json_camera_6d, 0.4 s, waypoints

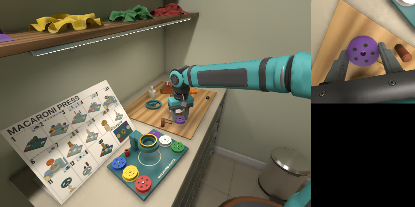R 122 75 797, 4 85 53, -97 16 -18, 54. Camera 559, -4 -85 -52
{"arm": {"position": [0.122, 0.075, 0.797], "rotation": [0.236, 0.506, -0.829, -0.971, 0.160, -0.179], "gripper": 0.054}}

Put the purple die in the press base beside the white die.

{"arm": {"position": [0.014, 0.092, 0.752], "rotation": [0.109, 0.520, -0.847, -0.993, 0.089, -0.073], "gripper": 0.044}}
